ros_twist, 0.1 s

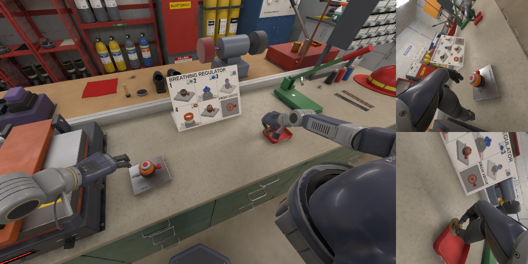R 488 -587 70, 11 -37 -92, 96 27 1, 1, tips 15 34 124, 16 56 125, 7 45 63, -10 43 55, -22 42 51. L 436 135 183, 34 0 -94, -42 90 -15, 85, tips 15 4 125, 24 -97 125, 6 -96 126, -10 -40 66, -21 -39 60. Base. Head -22 47. Camera 107 -31 653, 63 -26 -73, -38 -93 0

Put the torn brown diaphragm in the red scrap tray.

right_twist: {linear: {x: -0.025, y: -0.159, z: -0.006}, angular: {x: 0.04, y: 0.00, z: -0.27}}
right_gripper: {position: 0.000}
right_thumb: {thumb_x: 0.000, thumb_y: 0.000, thumb_z: 0.000}
right_index: {index_x: 0.000, index_y: 0.000, index_z: 0.000}
right_middle: {middle_x: 0.000, middle_y: 0.000, middle_z: 0.000}
right_ring: {ring_x: 0.000, ring_y: 0.000, ring_z: 0.000}
right_little: {little_x: 0.000, little_y: 0.000, little_z: 0.000}
left_twist: {linear: {x: 0.000, y: 0.000, z: 0.000}, angular: {x: 0.00, y: 0.00, z: 0.00}}
left_gripper: {position: 0.085}
left_thumb: {thumb_x: 0.000, thumb_y: 0.000, thumb_z: 0.000}
left_index: {index_x: 0.000, index_y: 0.000, index_z: 0.000}
left_middle: {middle_x: 0.000, middle_y: 0.000, middle_z: 0.000}
left_ring: {ring_x: 0.000, ring_y: 0.000, ring_z: 0.000}
left_little: {little_x: 0.000, little_y: 0.000, little_z: 0.000}
cmd_vel: {linear: {x: 0.000, y: 0.000}, angular: {z: 0.00}}
head: {pan: 0.00, tilt: 0.00}
